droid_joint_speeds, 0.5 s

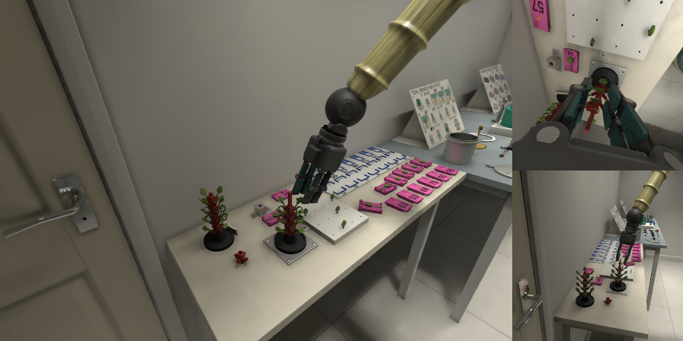R joints 131 3 27 103 -27 -18 136, 761 58 153, 20 30 -93, -97 16 -16, 30. Torso joints 665. Camera 400 473 506, 72 -52 -46, -61 -79 -7

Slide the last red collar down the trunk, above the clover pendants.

[-0.02, 0.09, 0.29, -0.23, -0.15, -0.60, -0.44, 0.73, 0.001]
